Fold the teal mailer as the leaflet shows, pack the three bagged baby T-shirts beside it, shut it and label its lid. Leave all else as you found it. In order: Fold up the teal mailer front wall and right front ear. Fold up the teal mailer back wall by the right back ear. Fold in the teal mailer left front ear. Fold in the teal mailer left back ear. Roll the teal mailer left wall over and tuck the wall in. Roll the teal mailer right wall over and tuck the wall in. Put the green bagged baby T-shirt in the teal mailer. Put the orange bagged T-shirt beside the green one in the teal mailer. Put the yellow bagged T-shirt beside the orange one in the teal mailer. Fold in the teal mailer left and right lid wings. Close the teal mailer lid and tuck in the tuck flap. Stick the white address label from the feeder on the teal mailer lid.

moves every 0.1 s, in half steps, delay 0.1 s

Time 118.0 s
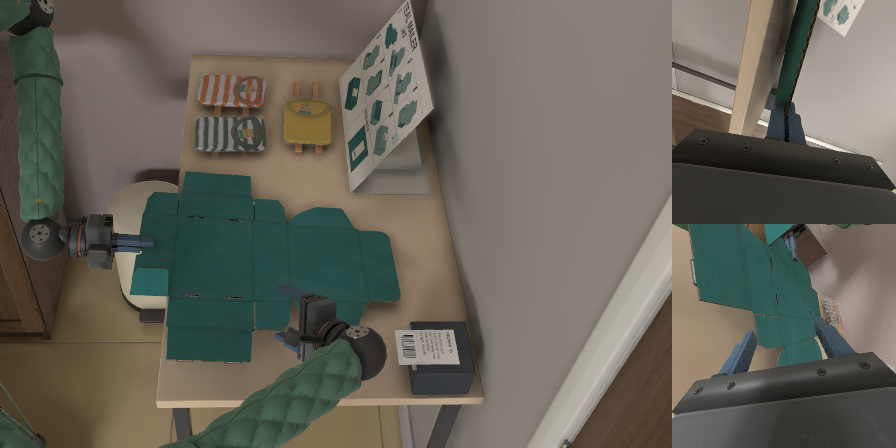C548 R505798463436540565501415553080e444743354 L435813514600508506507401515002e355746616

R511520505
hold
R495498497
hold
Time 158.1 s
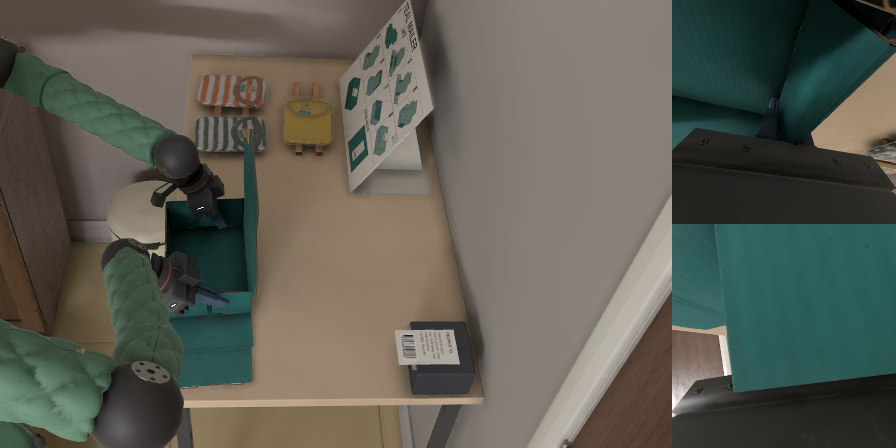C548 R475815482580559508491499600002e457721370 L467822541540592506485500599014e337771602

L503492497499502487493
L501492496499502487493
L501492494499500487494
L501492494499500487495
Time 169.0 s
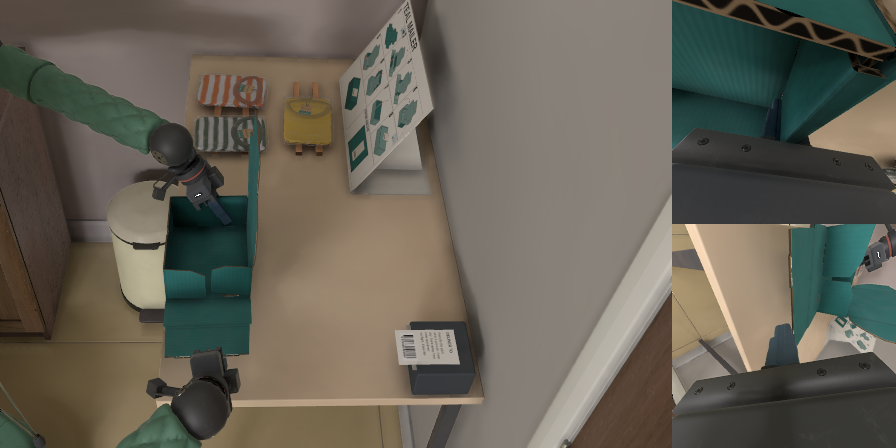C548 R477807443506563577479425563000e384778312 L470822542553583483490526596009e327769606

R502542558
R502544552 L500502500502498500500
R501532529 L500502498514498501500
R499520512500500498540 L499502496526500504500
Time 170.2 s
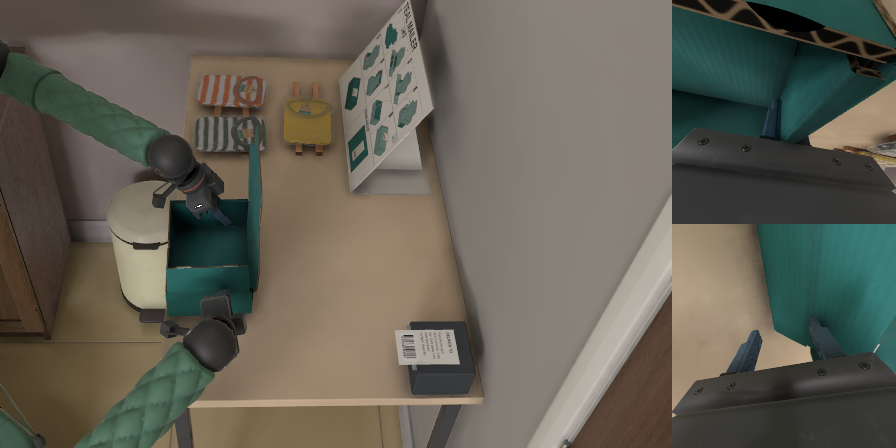C548 R477808475506563577478425563066e393787336 L470822542551586503489503599009e333772603

R493476552498500500500
R493486554492502498477
R489504543476506498500
R491518518458510496500
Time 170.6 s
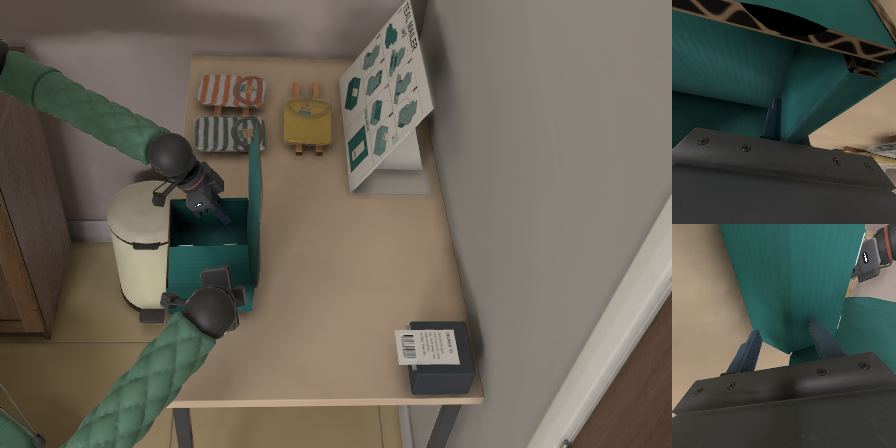C548 R476806485508570571479432570064e399787344 L470822542551586504489502599009e333771603

R493522502448512495500
R495522497448512495500
R497514497466508496500
R499504498486504499500
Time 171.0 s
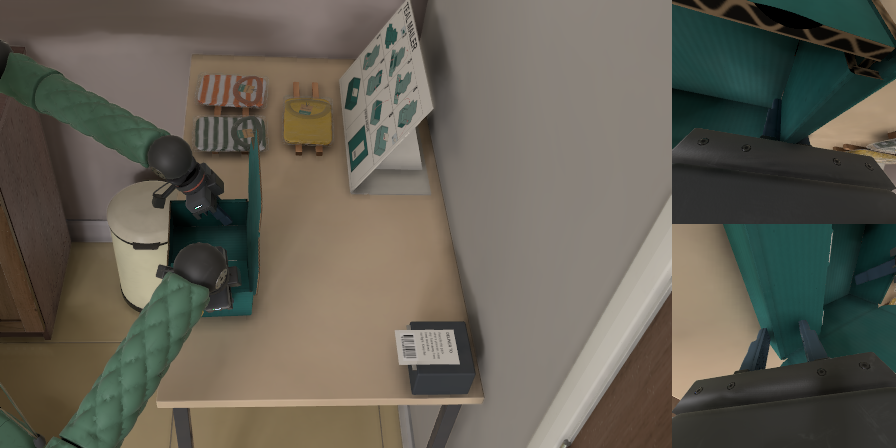C548 R475809485516589543483459590042e408784352 L470822542551586505489501599009e333772603

hold
R499502496
R499504498496500499500
R498512500479502495500
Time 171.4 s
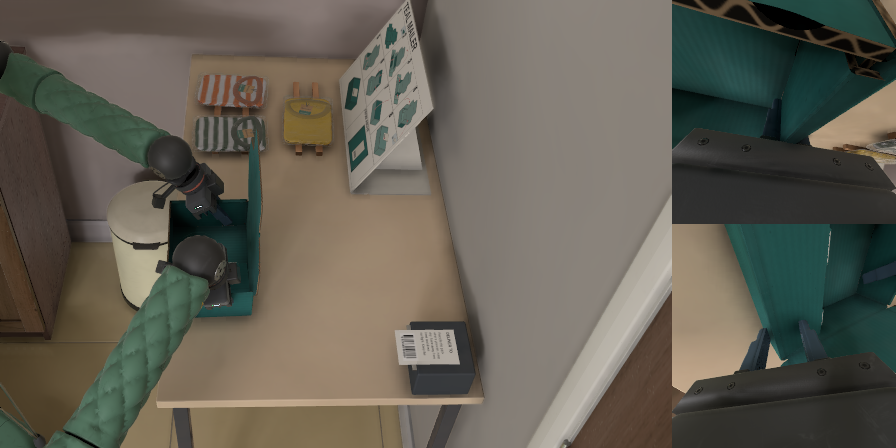C548 R475810485516590541484461591042e409783353 L470822542551586505489501599009e333772603

R500522502459506490500
R500526502453510482500
R498530500454514476500
R497530495464514472500
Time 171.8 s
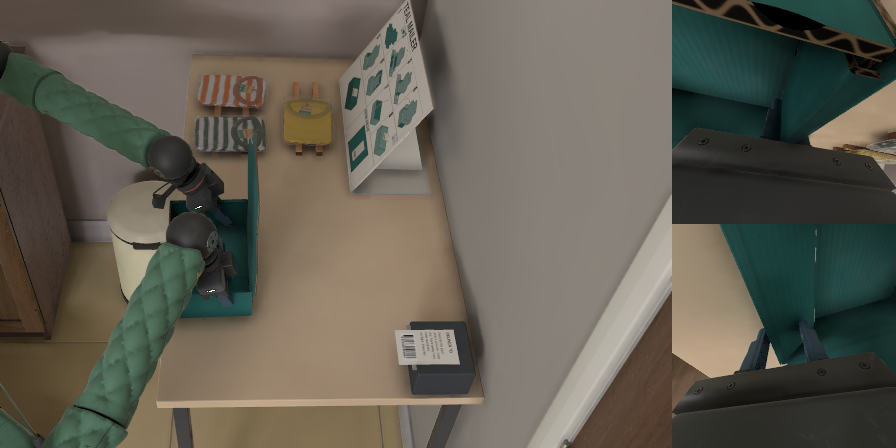C548 R475814486529595511488493599042e415781363 L470822542551586505489501599009e333772603

R497530489468512470500e513494532
R495530486476510471500e507496520
R495524486484508473460
R497518487490506483460
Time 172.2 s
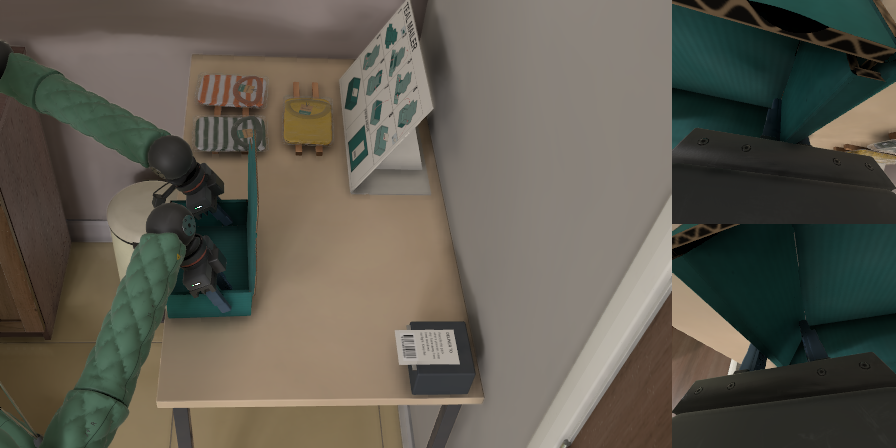C548 R475818484549586491496513599041e417780367 L470822542551586504490501599009e333771603

R499514487495504495490
R500516492496504499490
R501514494494504499490
R501514494502500500490
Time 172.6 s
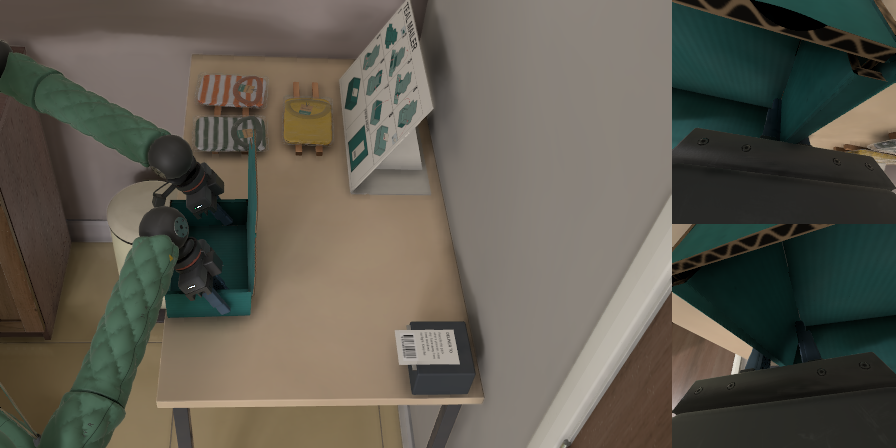C548 R475819483551585490497513599033e417780366 L470822542551586504490501599009e333771603

R501512494510496502500
R499514494510494502490
R499514494512492501490
R500512492512492503490 L498502493
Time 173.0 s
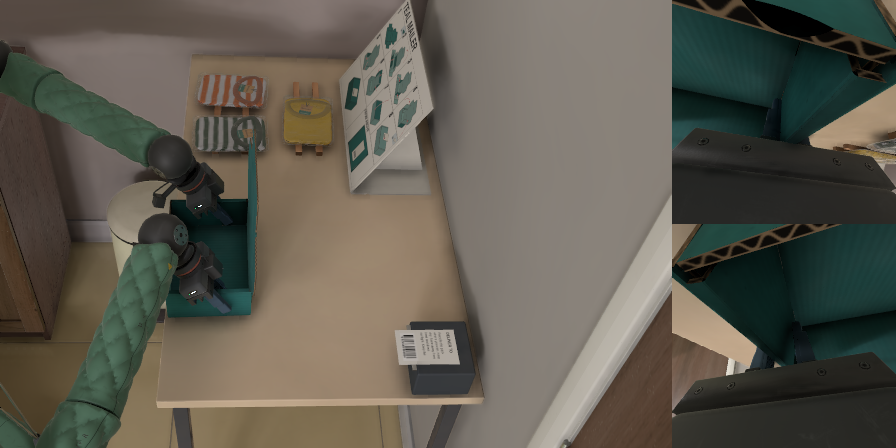C548 R475819483551586500493504600023e415781362 L470822542551586504490501599009e333772603

R499506494512492503477
R498506493510492502500
R497506495508492502500
R497506497496498501500e507496506
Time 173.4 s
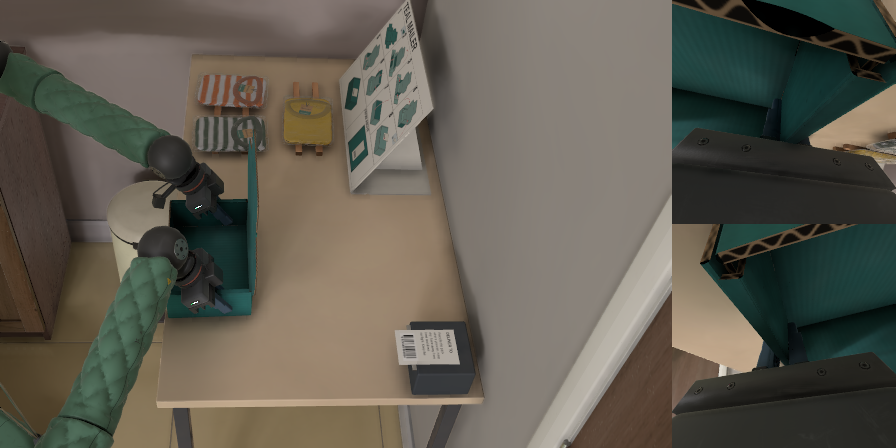C548 R476819482550586511488494599012e412781356 L470822542551586505489501599009e333772603

R497506497490504500500e514494520
R497506497492502500500
hold
hold
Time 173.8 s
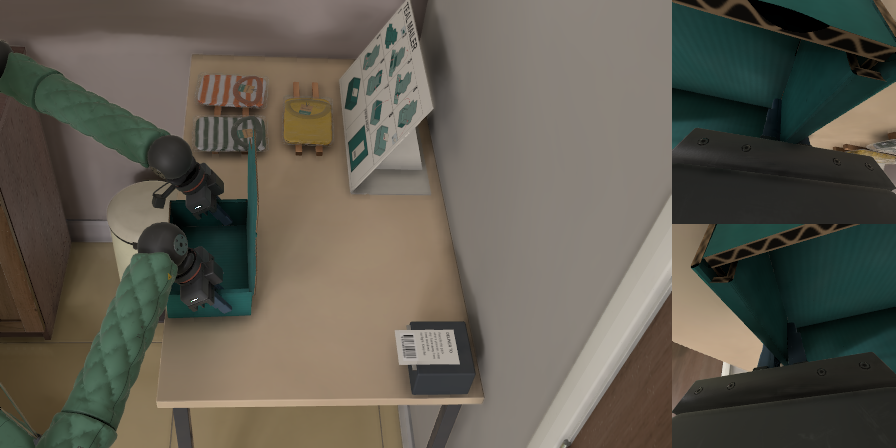C548 R475819482550586506490499599010e414780357 L470822542551586505489501599009e333771603

hold
hold
hold
hold
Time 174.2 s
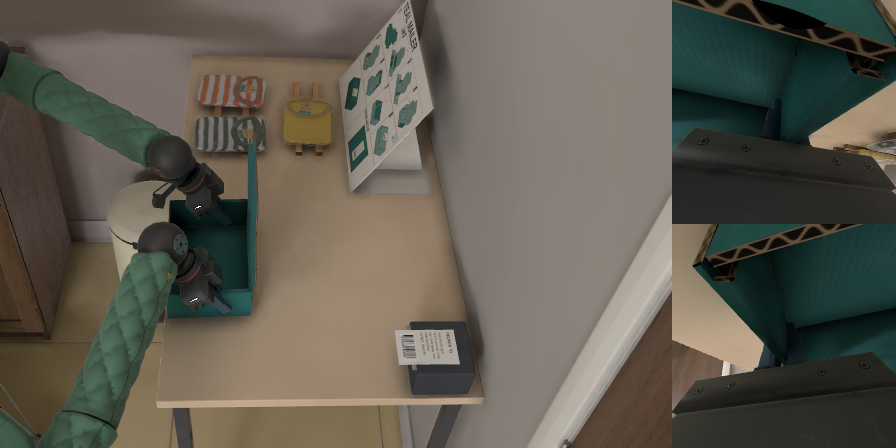C548 R475819482550586505490500599009e414780358 L470822542551586505490501599009e333771603

hold
R498514500502500500508 L499518498498500500510
R499520498504500501500 L498532500498502500521
R499530498 L497538503504498501500
R499538498 L499540506510494502500
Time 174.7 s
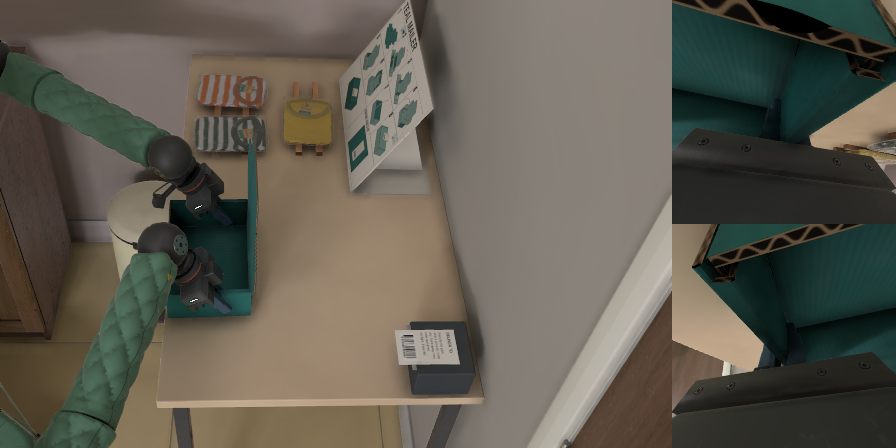C548 R475820482551586505490500600010e414780358 L470823542549587506489499599030e334772602

R499540498501498502508 L501534506513494499500
R499538498 L503532505512494495500
L503530503508494492500
R500528498502498500510 L504526499
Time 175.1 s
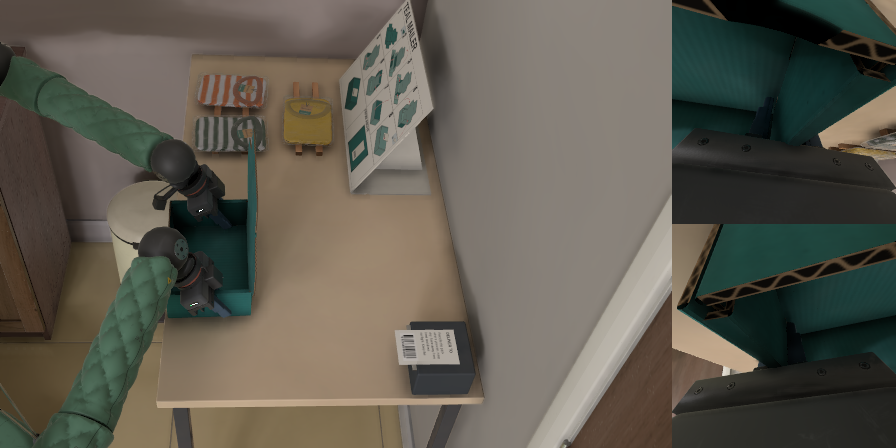C548 R475823482549587505490499600010e413781359 L469823543546588512487493599030e336772601

R500530498502498499505 L505508495493502488503e486500505
R501530496501500496510 L502482492483508487500e478484521
R504532493493504494500 L481446493488506489500e471474532
R504532491487508493500 L458414496494500490500
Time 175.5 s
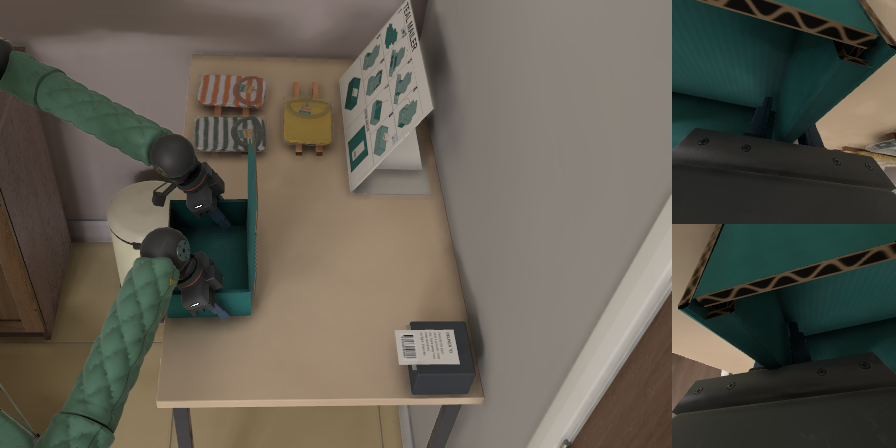C548 R475824482547588505490500599030e413782359 L468819542549587503491502600033e333769605

R504532491486510490500 L448410504487490486500
R504532491486510490500 L449424514477478484503
R505532495488508491500 L452446529469472482500
R504528499494506490497 L455460542466470479500
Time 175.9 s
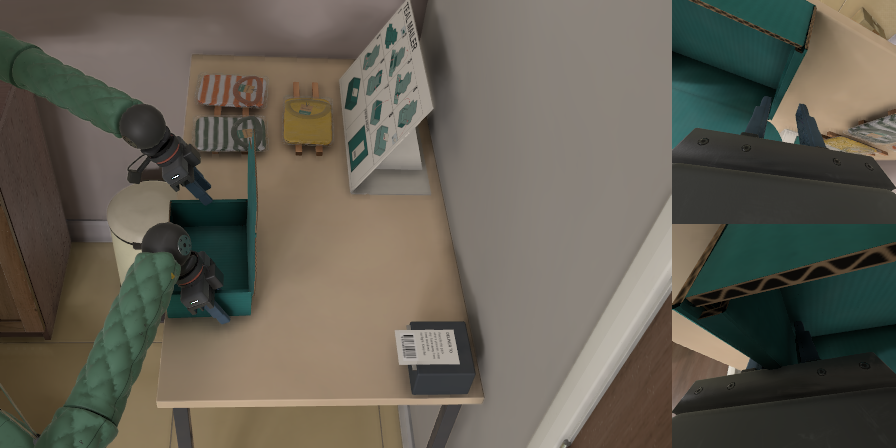C548 R475824480547588498493507600030e414782361 L458804544556583499480515597036e323764611

R505510503508500492496 L456470553464468479500
R504490507516494492503e496498476 L459478560464466479500
R504488501512496493500 L462482563466468479500
R497488495503500495507 L462484563466468479500
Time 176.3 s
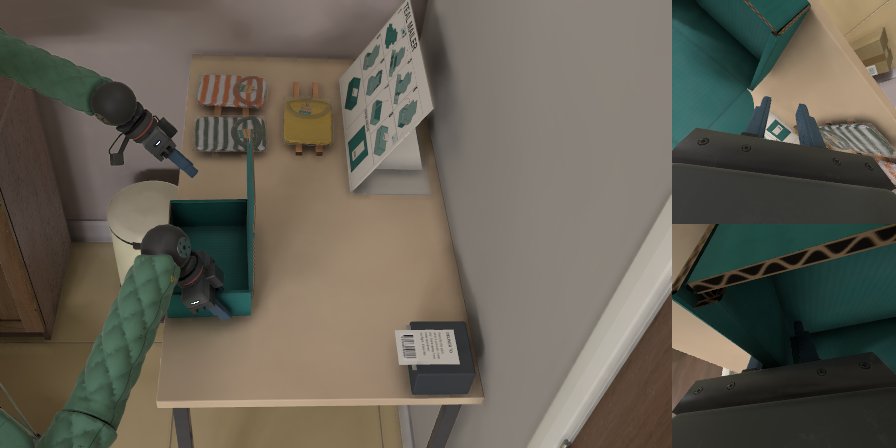C548 R476822483548587507489499599030e414781358 L448798559571570493461547579036e295757616

R477460492 L463488565464468479500
R459430490500498498500 L467492568464466479500
R460424488498488500500e515480483 L470496571466466479500
R469436490496476501500e526470478 L473498569466468479500
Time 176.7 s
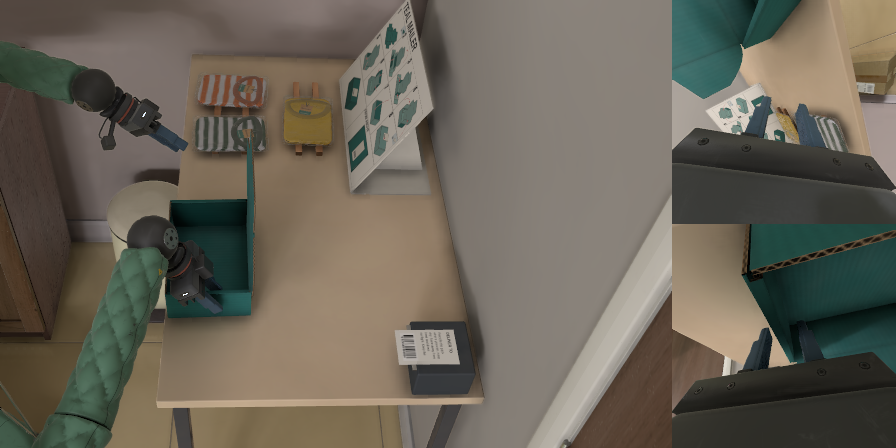C548 R470812481549587508488498599036e413781356 L442796572581558493455569556036e279759611

R482444491495462505500 L475498570466468479500
R490450491492454506500 L474500572466466479540e444552425
R497450489493450504500 L474498572466466479540
R497450487492450506500 L472498573466468479540
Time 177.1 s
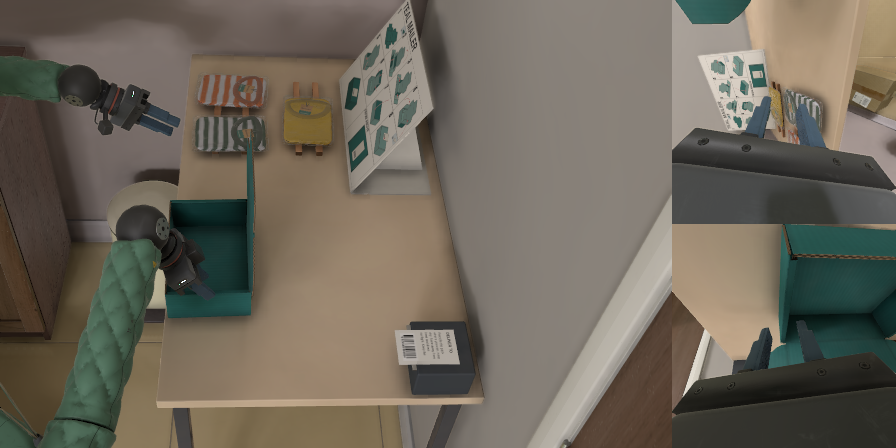C548 R466799479542589518455503589036e421770346 L436796590590543502458588520042e260770592

R502452484492450506500 L474500574470470480540
R503452486492450506500 L482506574475476484540
R506452485492450506500 L516530562486486490529
R507450487492450506500e536442478 L545548544
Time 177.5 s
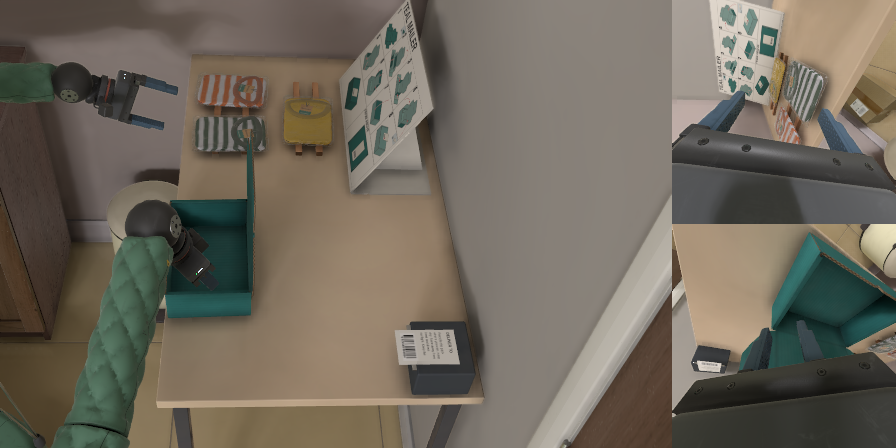C548 R467788476529592527425505566036e428758339 L434799605594534511467594496110e257777583

R510452486492450506500e536440480 L538534522500498500500
R508452485494452507500e532444485
R504448483495450505500
R502448484493450504500
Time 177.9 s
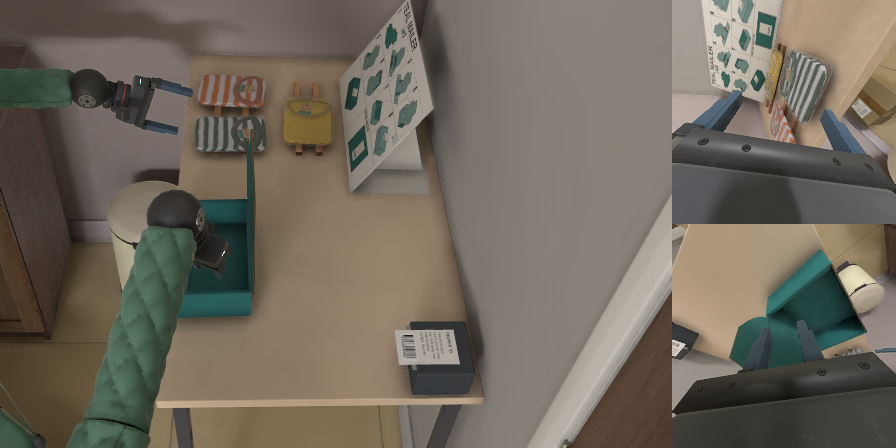C548 R469778474515594530406504533036e435746335 L439804608593534511467594496110e262779583

R508448485492450506500 L497496497
R515454487492452506500
R531458489493460504500
R548462491495468503500
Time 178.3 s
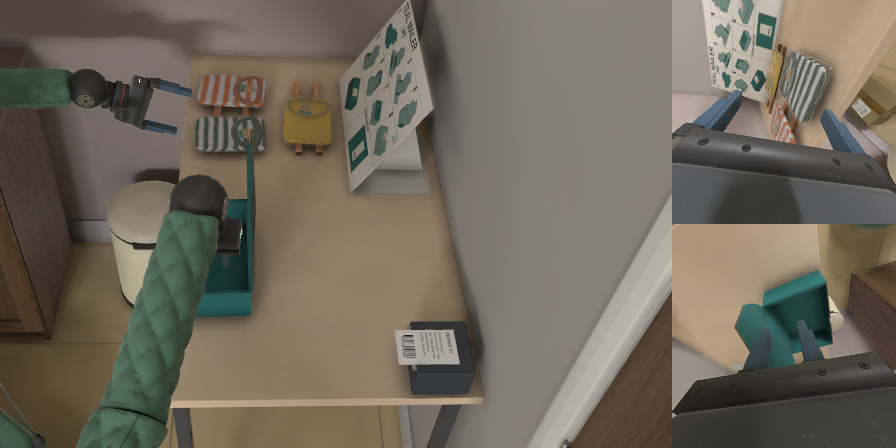C548 R472770471502596528400501502036e440738335 L439804608594534511467594496110e262779583

R569476496498482501500
R578492503
R551500502500500500500
hold
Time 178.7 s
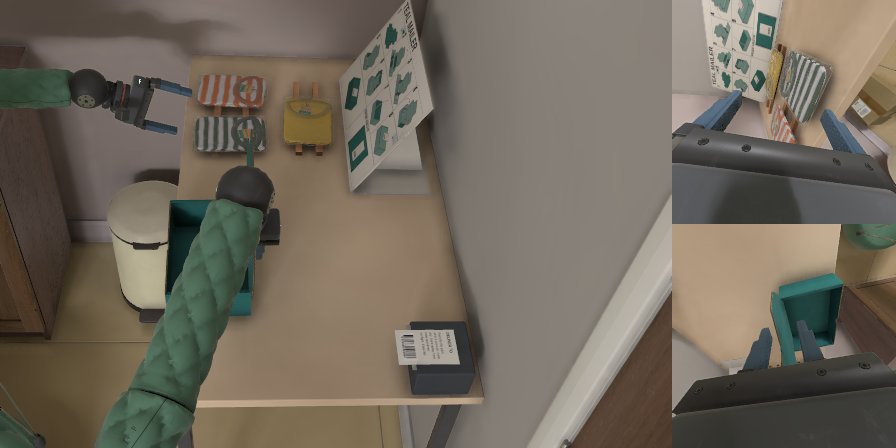C548 R487766472497597526400500490036e445732340 L439804608593534511467594496110e262779583

R499498498
hold
R499498498
hold
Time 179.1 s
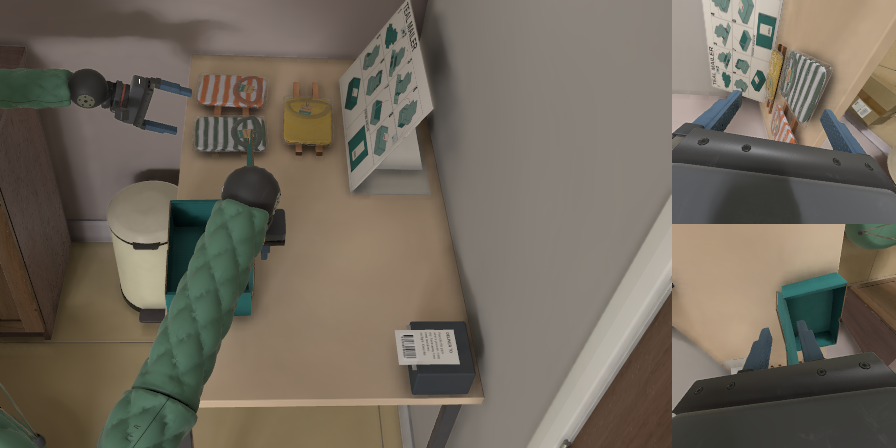C548 R487766471498597526400500491036e445732340 L438804608594534511467594496110e262779583

hold
R499498496
hold
hold
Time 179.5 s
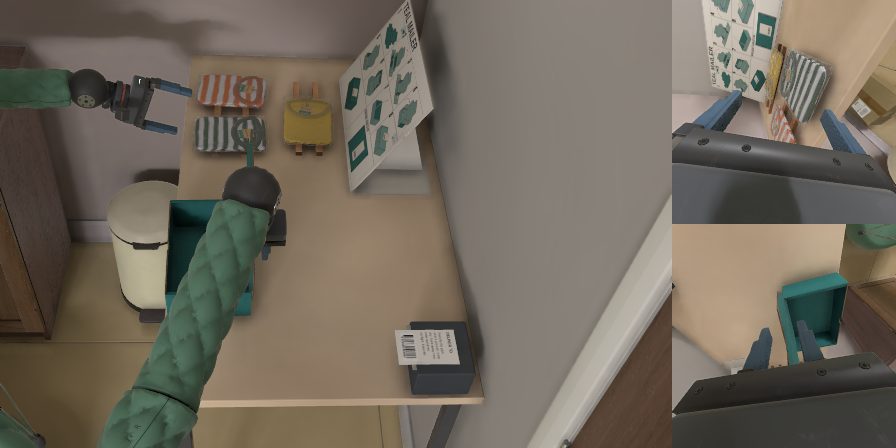C548 R487766471498597526400500491036e445732340 L439804608593534511467594496110e262779583

hold
hold
Le513522481
Le516538459
Le520542451
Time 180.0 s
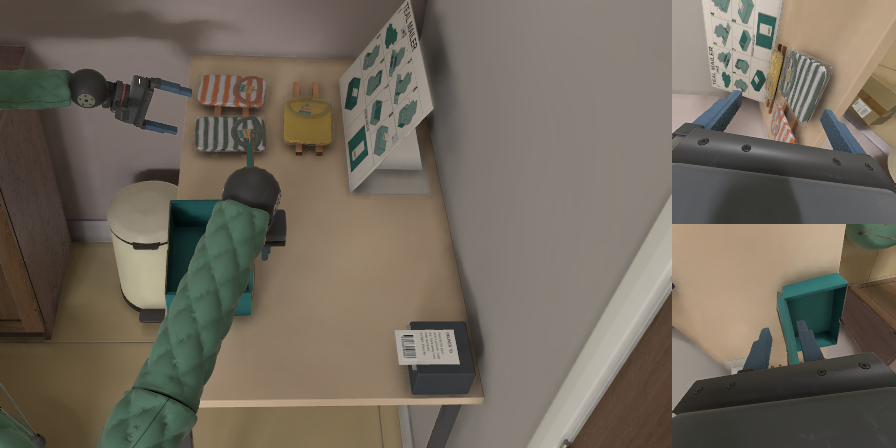C548 R487766471498597526400500491036e445732340 L439804608593534511467594496110e262780582

R499496498 Le521542448
Le524544446
Le529546441
Le532548436
